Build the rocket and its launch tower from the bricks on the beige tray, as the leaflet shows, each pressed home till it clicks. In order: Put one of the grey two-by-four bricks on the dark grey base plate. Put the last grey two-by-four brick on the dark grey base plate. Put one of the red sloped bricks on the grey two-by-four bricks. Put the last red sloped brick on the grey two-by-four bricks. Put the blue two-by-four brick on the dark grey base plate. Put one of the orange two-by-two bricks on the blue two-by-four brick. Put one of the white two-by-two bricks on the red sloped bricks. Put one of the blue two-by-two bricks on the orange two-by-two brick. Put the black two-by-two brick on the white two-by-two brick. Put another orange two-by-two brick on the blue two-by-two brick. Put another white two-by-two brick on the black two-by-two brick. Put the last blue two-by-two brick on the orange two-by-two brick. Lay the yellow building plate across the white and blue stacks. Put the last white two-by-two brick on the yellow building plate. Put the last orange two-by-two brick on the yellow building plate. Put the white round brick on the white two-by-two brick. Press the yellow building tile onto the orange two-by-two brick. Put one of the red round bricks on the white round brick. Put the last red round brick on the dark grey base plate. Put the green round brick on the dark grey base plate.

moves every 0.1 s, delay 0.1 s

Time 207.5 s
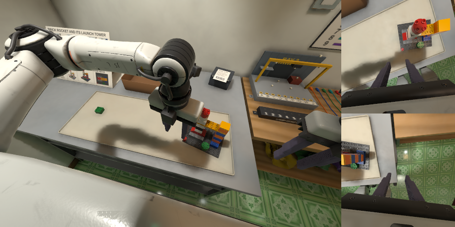C552 R586593277500600500589500454048e634534220 L498594302504600506589499454051e419533313 E514552

L453492504495500503500
L463501503
L474508502498500502500
L487507502
hold
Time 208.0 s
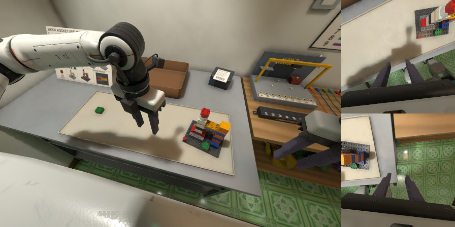C552 R586593277500600500589500454048e634534220 L478593303501600500589499454051e403534307 E514552

hold
hold
hold
hold
hold
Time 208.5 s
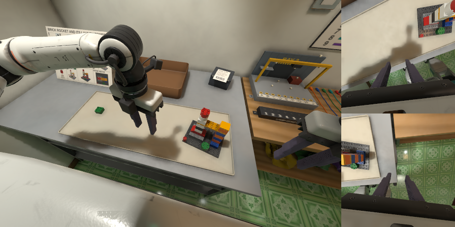C552 R586593277500600500589500454048e634534220 L478593304500600500589500454051e403534307 E514552

hold
hold
hold
hold
hold
